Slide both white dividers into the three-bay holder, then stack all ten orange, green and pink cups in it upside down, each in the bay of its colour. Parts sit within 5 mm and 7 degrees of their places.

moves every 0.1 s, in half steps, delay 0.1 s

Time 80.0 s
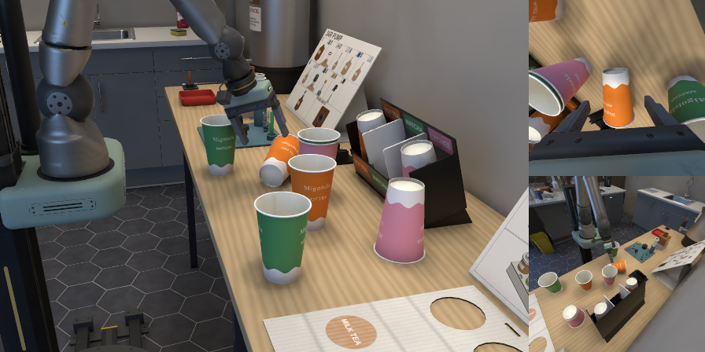C523 R501600538538592510412533536093e420477527

R500510500499500498500
hold
hold
R509520501
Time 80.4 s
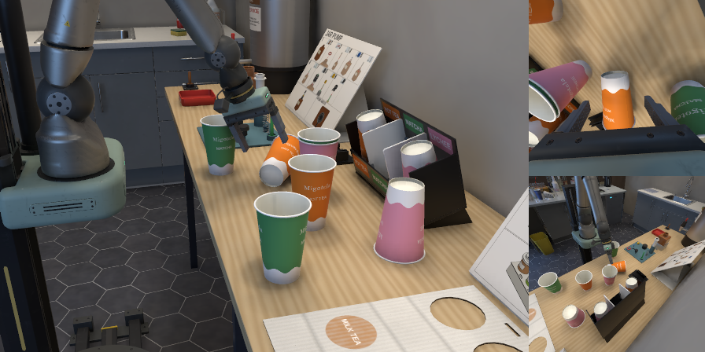C523 R501601538539591509413534536093e421477527

R518540502500500500495
R524552502500502500500
R522554503
R520550503
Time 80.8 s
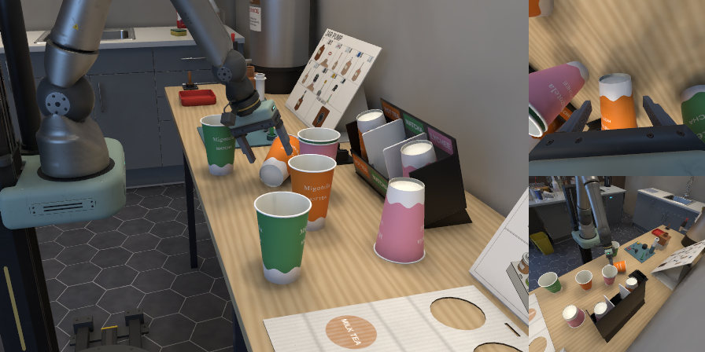C523 R506613538539592509413533536088e434482526

R518540502
R511522500
R504508501500502500497
hold
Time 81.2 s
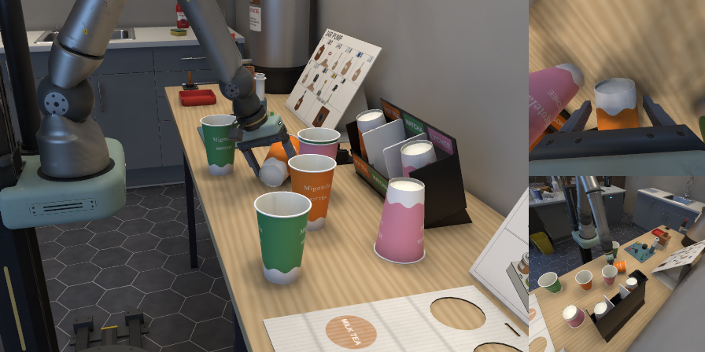C523 R508617539539592509413534537085e441485525

hold
hold
R500500500500500500474
hold
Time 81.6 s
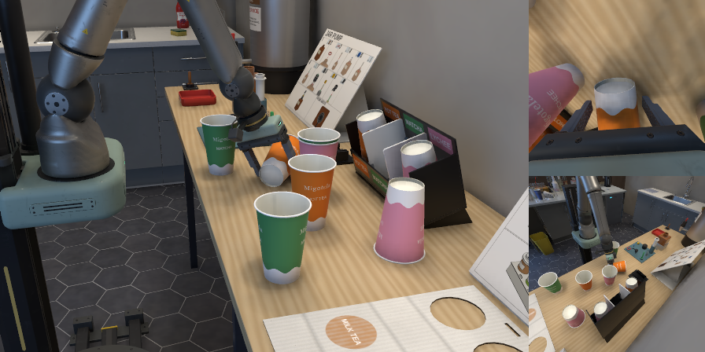C523 R508617539539592509413534537066e441485525

hold
hold
hold
hold
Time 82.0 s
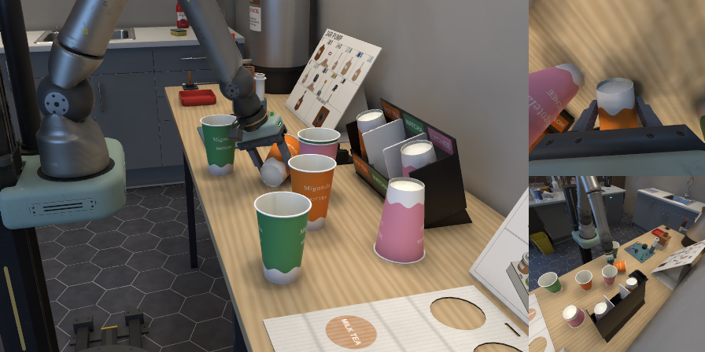C523 R508617539539592509413534537061e441485525

hold
R500478500501498502500
R500452500500494506500
R504428501499490515500
R511410500497486522500
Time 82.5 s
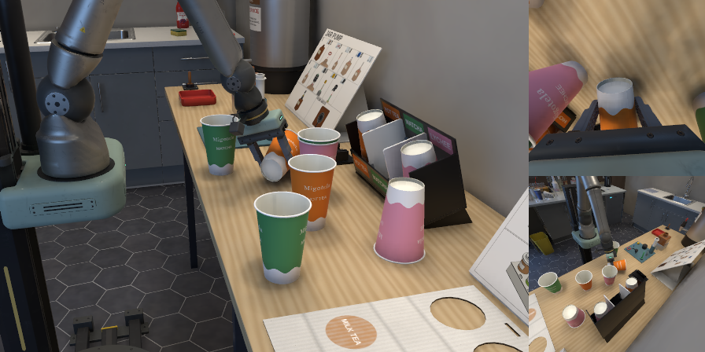C523 R509608539533594510410528533060e434481528

R511402500495484527500
R510402499490484531500
R516408497483478536500e511506519
R521418493474472541500
